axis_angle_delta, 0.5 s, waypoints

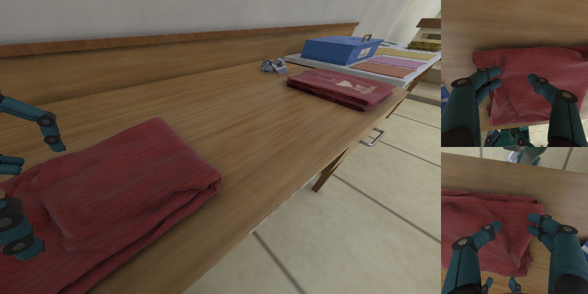R 212 217 872, 8 -11 -99, -73 67 -13, 44, tips 0 -31 146, 12 30 147, -12 30 146. L 372 318 873, 7 -11 -99, 58 -81 13, 44, tips 0 31 146, 12 -30 147, -12 -30 146. Base. Head 0 42. Camera 192 0 1050, 74 0 -67, 0 -100 0

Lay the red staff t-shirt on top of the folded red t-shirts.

right position: -0.8 1.3 -0.4; rotation: -0.73 -0.68 -0.08 0.7; gripper: 5.4; thumb: 0.0 -0.5 0.0; index: 0.0 0.5 0.0; middle: 0.0 0.5 0.0
left position: -1.3 1.4 -0.2; gripper: 5.4; thumb: 0.0 0.5 0.0; index: 0.0 -0.5 0.0; middle: 0.0 -0.5 0.0
base: 0.0 0.0 0.0
